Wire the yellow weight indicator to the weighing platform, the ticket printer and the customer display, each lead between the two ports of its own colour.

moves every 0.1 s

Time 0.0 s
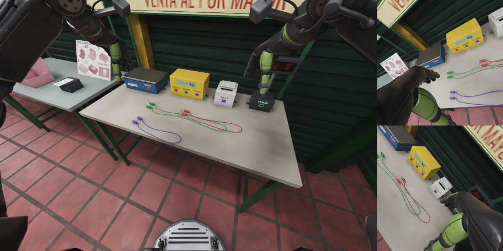C546 R550546341500600501499499600096t515488623i521606624m504606625r487607622l472604602e612532284 L443546360501600500501500400096t515512623i521394624m504394625r487393622l472396602e395538292

R500499499 L500499499
B501502499
B503506498
B506511496
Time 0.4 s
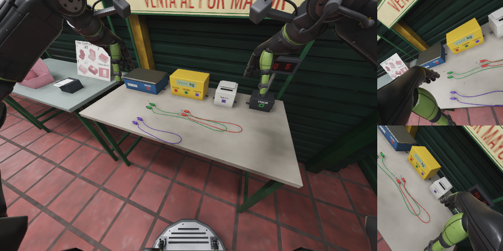C545 R550546341500600501499499600096t515488623i521606624m504606625r487607622l472604602e611532285 L443546360500600500501500400096t515512623i521394624m504394625r487393622l472396602e394538292

B509518494
B512524492
B515529490
B518534488
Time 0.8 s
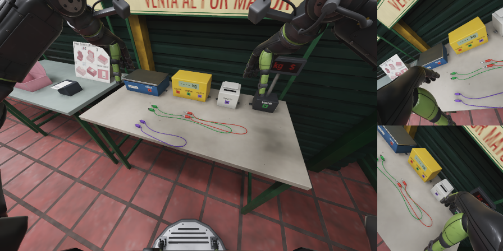C546 R550546341500600500499500600096t515488623i521606624m504606625r487607622l472604602e613532285 L443546360501600500501500400096t515512623i521394624m504394625r487393622l472396602e396538291

B521540487
B523545485
B525548483
B528552482
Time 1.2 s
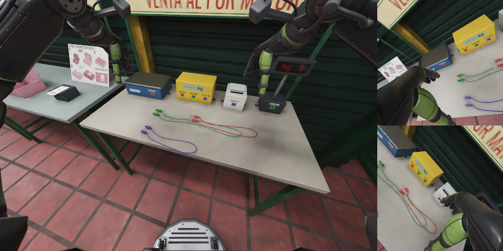C546 R550546341500600500499500600096t515488623i521606624m504606625r487607622l472604602e614532284 L443546360501600500501500400096t515512623i521394624m504394625r487393622l472396602e397538290

B530555481
B531558480
B532561479
B533563478
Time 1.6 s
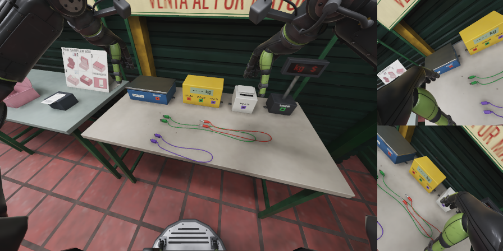C546 R550546341500600500499500600096t515488623i521606624m504606625r487607622l472604602e614532284 L443546360501600500501500400096t515512623i521394624m504394625r487393622l472396602e397538290

B534564478
B534565478
B535566477
B535565477
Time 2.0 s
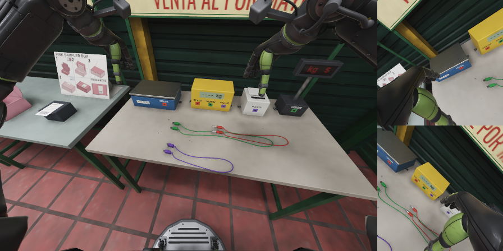C546 R551546341500600500499500600096t515488623i521606624m504606625r487607622l472604602e615532284 L443546360501600500501500400096t515512623i521394624m504394625r487393622l472396602e398538289

B535564478
B534563478
B532562479
B531559480
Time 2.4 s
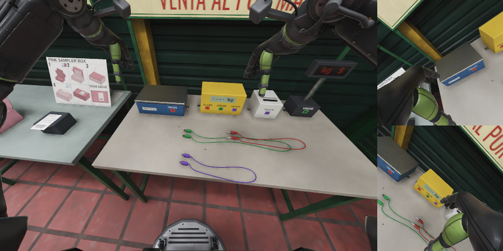C546 R551546341500600500499500600096t515488623i521606624m504606625r487607622l472604602e615532283 L443547360501600500501500400096t515512623i521394624m504394625r487393622l472396602e398538289

B530556481
B528553481
B526549483
B524545484
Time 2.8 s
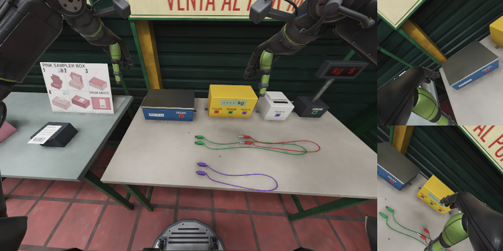C546 R551545341500600500499500600096t515488623i521606624m504606625r487607622l472604602e614532284 L443546360501600500501500400096t515512623i521394624m504394625r487393622l472396602e397538290

B521540486
B518535488
B516531490
B513525491
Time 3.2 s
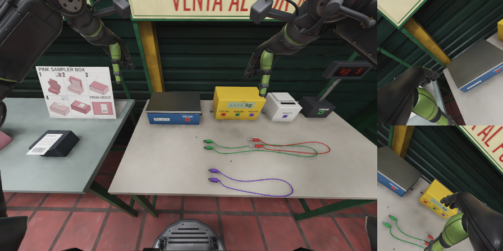C546 R551546340500600500499500600096t515488623i521606624m504606625r487607622l472604602e614532284 L443546360501600500501500400096t515512623i521394624m504394625r487393622l472396602e396538291

B510519493
B507513496
B503508498
hold
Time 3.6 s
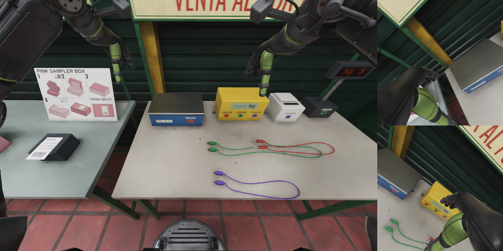C546 R551546340500600500499500600096t515488623i521606624m504606625r487607622l472604602e613532284 L444547360501600500501500400096t515512623i521394624m504394625r487393622l472396602e395538291

hold
hold
hold
hold
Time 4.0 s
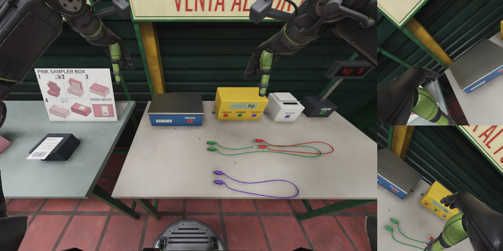C546 R550546341500600500499500600096t515488623i521606624m504606625r487607622l472604602e612532285 L443546360501600500501500400096t515512623i521394624m504394625r487393622l472396602e394538292

hold
hold
hold
hold
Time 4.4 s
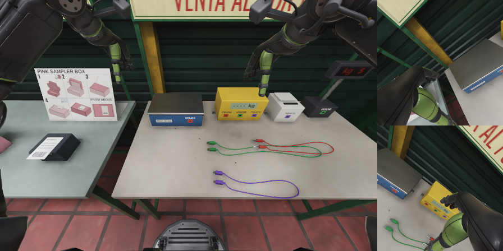C546 R550546341500600500499500600096t515488623i521606624m504606625r487607622l472604602e612532285 L443546360501600500501500400096t515512623i521394624m504394625r487393622l472396602e395538292

hold
hold
R497500499499500502500
R492502498498500506500
R486505496497499510500
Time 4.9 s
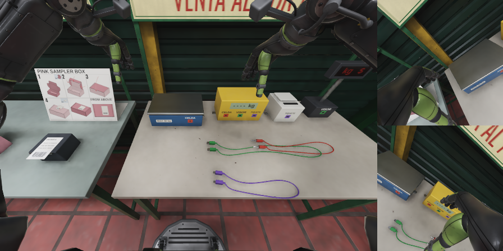C546 R548546340494600498499502600096t515488623i521606624m504606625r487607622l472604602e612532285 L443546360501600500501500400096t515512623i521394624m504394625r487393622l472396602e395538292

R480506495495499514500
R474506493493500518500
R469505491491500523500
R465503488488501527500
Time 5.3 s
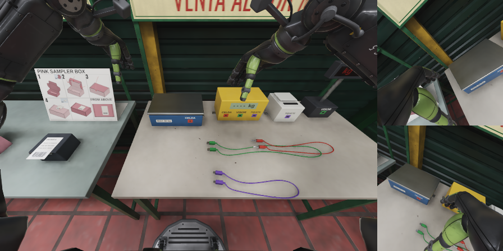C546 R535549337466593487496513599096t515488623i521606624m504606625r487607622l472604602e612537286 L443546360501600500501500400096t515512623i521394624m504394625r487393622l472396602e395538292

R463498486485502531500
R463492484481503535500
R464485483476505538500e502527503
R467477483471506541500e501530503
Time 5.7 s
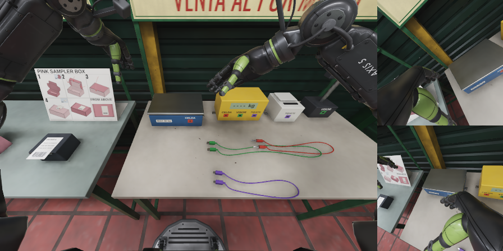C546 R518544330424556466488539591096t515488623i521606624m504606625r487607622l472604602e613546288 L443546360501600500501500400096t515512623i521394624m504394625r487393622l472396602e395538292

R474469486467507543500e502532501
R484462491462508544500e503531497
R495457498457508545500e502533496
R508453507452507546500e503535493
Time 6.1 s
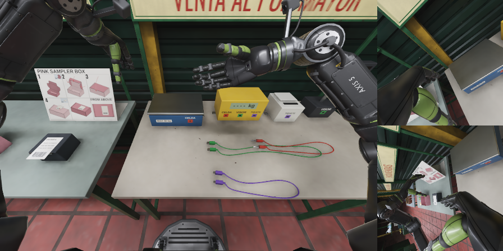C546 R511527327408488463465566566096t515488623i521606624m504606625r487607622l472604602e614559287 L443546360501600500501500400096t515512623i521394624m504394625r487393622l472396602e395538292

R522456517448505547500e502536491
R536461528444504548500e502536488
R550472538442502548500e502536485
R560486545441500549500e502534483
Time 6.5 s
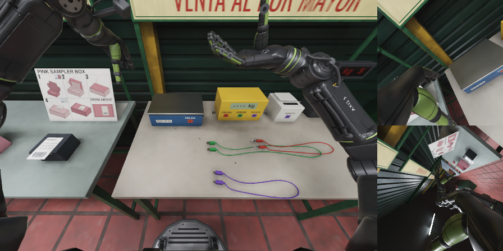C546 R530507343449416519416553507096t515488623i521606624m504606625r487607622l472604602e615574282 L443546360501600500501500400096t515512623i521394624m504394625r487393622l472396602e395538292

R568503549440498550500e502533480
R572520549441497552500
R573537546443496553500
R571554540445495553500
